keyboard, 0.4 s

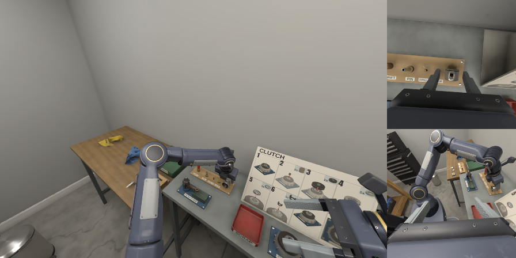R 224 328 167, -73 54 41, 58 17 80, 110. L 188 588 522, 19 94 29, 82 1 -57, 56. Base. Camera 1554, 0 46 89, 100 0 0

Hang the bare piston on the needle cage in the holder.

L> d1 f21 k1
